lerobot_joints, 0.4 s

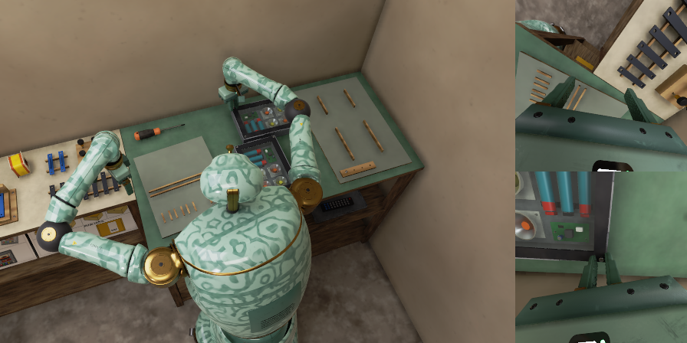R joints 121 33 -95 62 135 -115 61, 689 -280 856, 1 -1 -100, -10 100 -1, 15. L joints 122 51 -79 109 153 -134 32, 524 241 916, 0 0 -100, 98 21 0, 90. Torso joints 121. Base. Camera -296 251 2138, 44 -30 -85, -50 -86 5
{"right_j1.pos": 121.0, "right_j2.pos": 33.3, "right_j3.pos": -95.3, "right_j4.pos": 61.9, "right_j5.pos": 134.7, "right_j6.pos": -115.0, "right_j7.pos": 61.0, "right_grip.pos": 14, "left_j1.pos": 121.6, "left_j2.pos": 50.8, "left_j3.pos": -79.3, "left_j4.pos": 108.5, "left_j5.pos": 152.6, "left_j6.pos": -134.1, "left_j7.pos": 32.0, "left_grip.pos": 82, "t1.pos": 120.5, "forward.pos": 0.0, "left.pos": 0.0, "turn_left.pos": 0.0}

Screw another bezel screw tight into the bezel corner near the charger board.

{"right_j1.pos": 116.2, "right_j2.pos": 33.2, "right_j3.pos": -85.7, "right_j4.pos": 61.6, "right_j5.pos": 131.7, "right_j6.pos": -121.9, "right_j7.pos": 12.7, "right_grip.pos": 14, "left_j1.pos": 121.6, "left_j2.pos": 50.9, "left_j3.pos": -79.4, "left_j4.pos": 108.6, "left_j5.pos": 152.7, "left_j6.pos": -134.1, "left_j7.pos": 32.0, "left_grip.pos": 82, "t1.pos": 120.5, "forward.pos": 0.0, "left.pos": 0.1, "turn_left.pos": 0.0}
